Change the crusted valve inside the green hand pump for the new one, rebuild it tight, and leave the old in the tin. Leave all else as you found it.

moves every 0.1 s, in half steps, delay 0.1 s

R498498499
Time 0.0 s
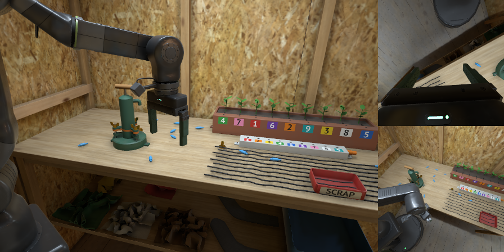C521 R483566406500600500425500567110e399476383

R494502508
R488508523502500501500
R478516549504502502500
R466526577503502504500
R455534598504502504500
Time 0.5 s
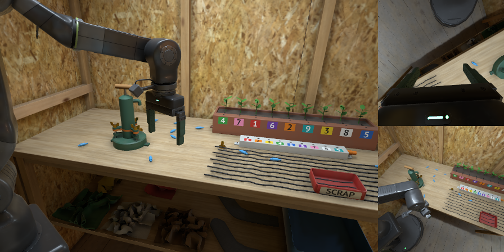C521 R478571419498600502426497567110e399476385

R452538610506502505500
R451538612506502505500
R450540614506504505500
R450540614506504505500
R451538612506502505500
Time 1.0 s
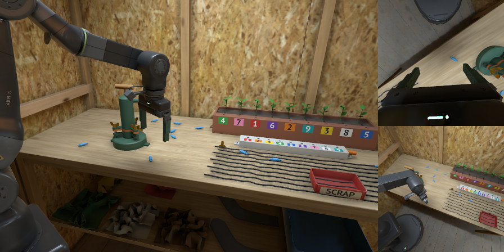C521 R466581446494600506428491569110e402479397

R456534601506502505500
R462528584506502505500
R472520560
R481512538504502502500
R490506520
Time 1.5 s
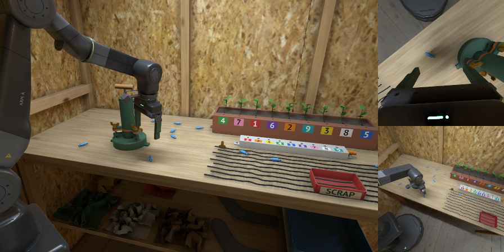C521 R457588467490599509430487570110e403483407

hold
hold
hold
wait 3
R499496497
hold
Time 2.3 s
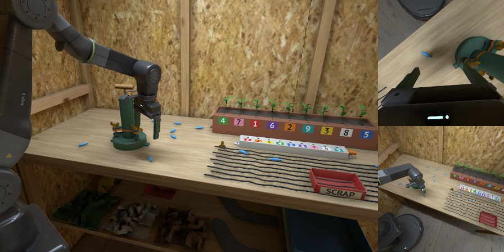C521 R456588467490599510430486570110e403483408

hold
R495500497
R476508504
R460516509
R471522508
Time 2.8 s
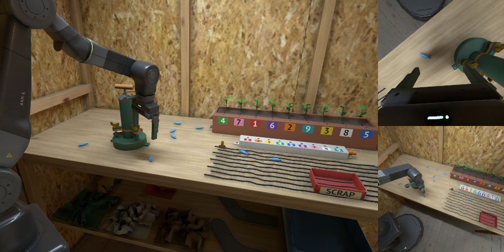C521 R451591469490599510430486570110e401482408

R497524505
R518518509
R529508519
R529500528
R521498533
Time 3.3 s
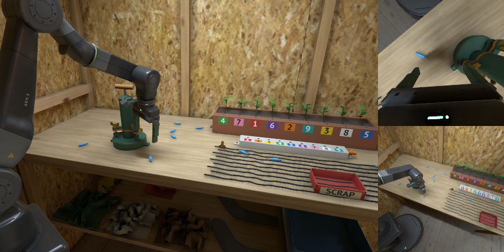C521 R455594473490599510429486569110e405485413

R505498538
R483498534
R466498519
R457498501
R458498481
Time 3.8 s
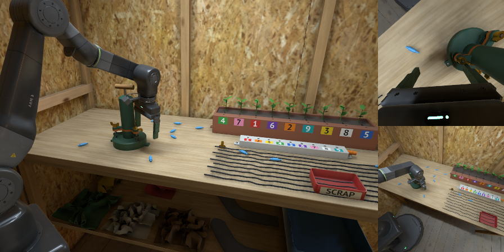C521 R452594480491599510430486570110e404486415

R463498466
R482498460
R498498459
R520500465
R536498478
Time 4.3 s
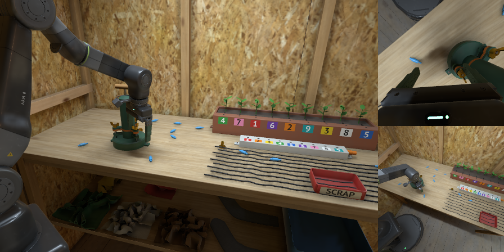C521 R449594471490599510430486570110e401483410

R539498497
R535498515
R528500530
R518500536
R496498538
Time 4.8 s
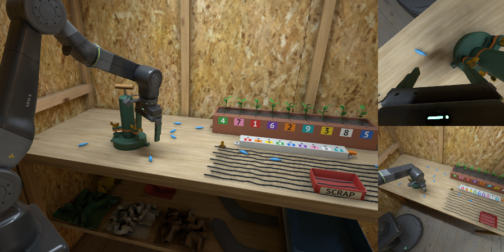C521 R457594476490599510430486570110e406487415

R475498532
R462496514
R458498495
R459498475
R469498464
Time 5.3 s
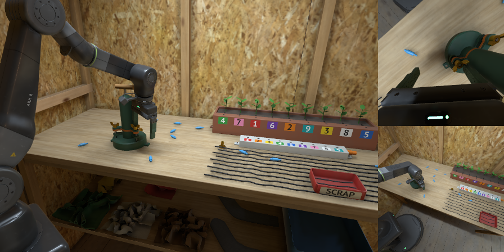C521 R449593478491599510430486570110e402485414

R487498460
R507500459
R526498471
R538498483
R539498502
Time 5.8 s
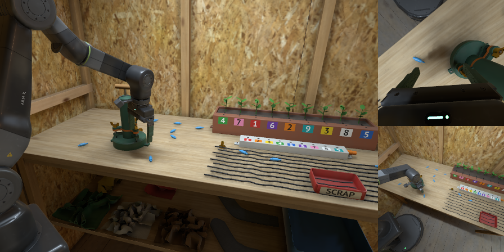C521 R452593470490599510430486570110e402484410

R535498520
R523500534
R512500539
R489498535
R470498528
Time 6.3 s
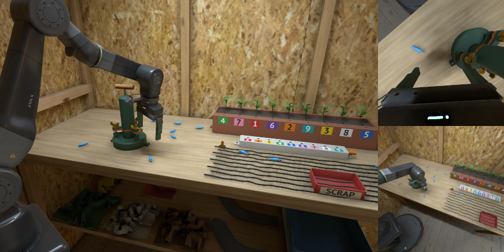C521 R456593478490599510430486570109e406487416

R460498509
R459498488
R462498470
R471498463
R492498458
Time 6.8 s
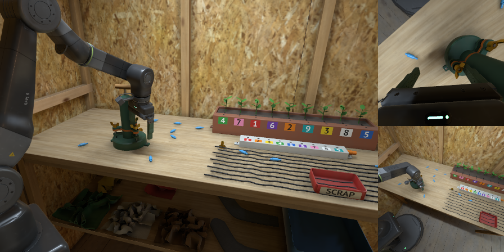C521 R447593475490599510430486570110e401484412

R512498459
R529498474
R538500490
R538500508
R533500523
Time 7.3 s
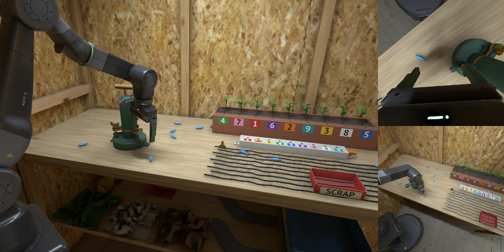C521 R455593471490599510430486569110e404484411

R519500534
R504498540
R483498534
R465498525
R459498502
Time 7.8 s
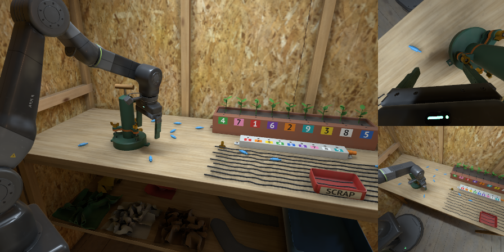C521 R453593480491599510430486570110e405487416

R460498482
R466498465
R477498462
R498500459
R519498462
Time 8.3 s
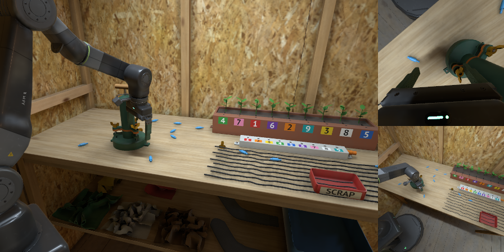C521 R448593473490599510430486570110e400483410

R533498479
R539498497
R537500516
R529498526
R516498535
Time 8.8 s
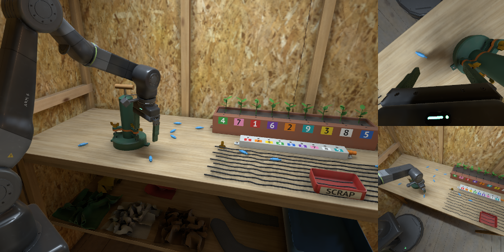C521 R456593473490599510430486570110e405486413

R497498537
R485500530
R482498518
R487498507
hold
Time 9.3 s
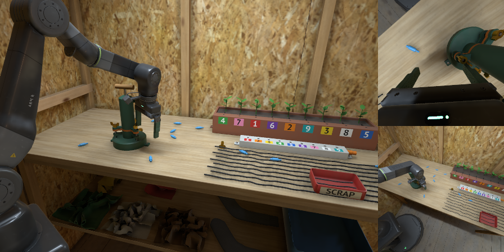C521 R454593480490599510430486570110e405487416

hold
R499484497
R499470497500500500460
R499462497500500500460
R497464501503492499460
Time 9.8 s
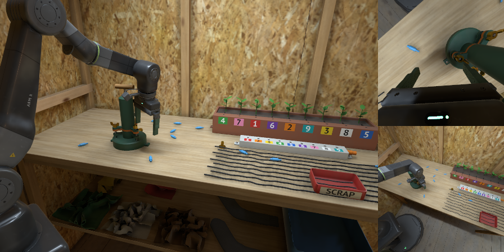C521 R454587480490599510429486569096e404486414

R488476505513458496460
R477490506525420490460
R472496506532402489462
R474496507532398489500
R476498508531402487500
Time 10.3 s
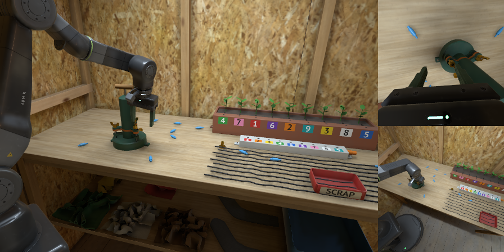C521 R448585482485596525401485497068e401483409

R475498505530406488500
R476498504525418490500
R481496502522432491500
R484498501516452495500
R491498500508472497500
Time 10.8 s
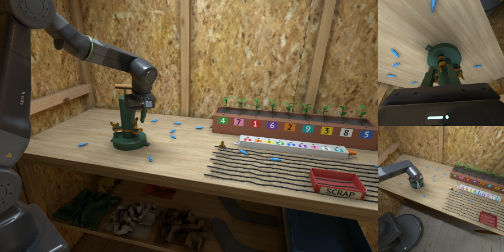C521 R444584483475592531420498440032e402483408

R496498498504486497500
hold
hold
hold
R494514504500506500500
R491526509500508500500
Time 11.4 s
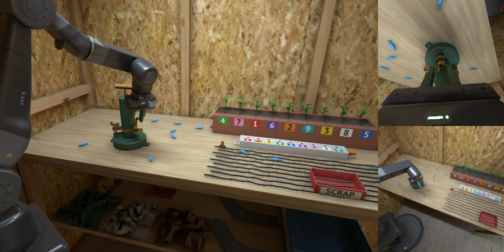C521 R443585483474591531424500436032e402483409

R490528511500506500500
R492520507
R495510502
hold
hold
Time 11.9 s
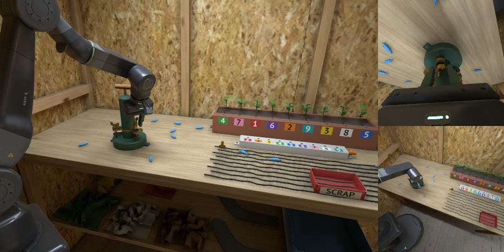C521 R441590485475591532421500438032e403484411

R498500499502500501468
hold
R501498498500500500500
hold
R499498497
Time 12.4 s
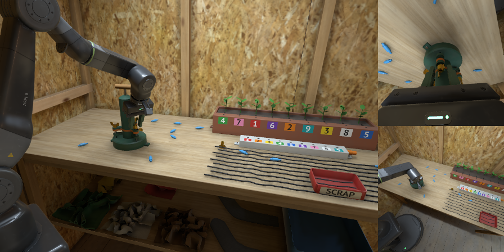C521 R442590486475591532421500438016e403484411

hold
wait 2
R498494499
R498490499
R499488497
R499488497
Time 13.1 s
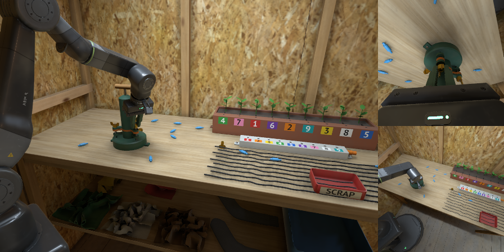C521 R441589486475591532421500438016e402484410

R499484497
R498484495
R502496474500496500500
R505518446500492500500
R505546427500488500500
